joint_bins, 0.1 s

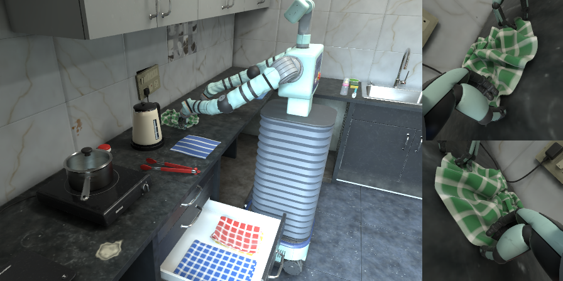R joints 63 10 -62 24 88 -34 -11, 629 -56 832, 4 2 -100, 82 57 4, 18, tips 13 25 104, 18 57 105, 4 56 104. L joints 50 25 -47 48 75 -43 -6, 610 148 832, 4 -3 -100, -82 57 -4, 22, tips 13 -23 104, 18 -58 105, 4 -58 105. Torso joints 343. Base. Camera -236 1621 1597, 37 -82 -45, -91 -42 2

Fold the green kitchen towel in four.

128 128 128 127 129 128 127 73 128 127 128 128 128 128 128 128 128 128 128 128 128 128 128 128 0 128 121 125 128 132 126 128 130 127 128 128 128 128
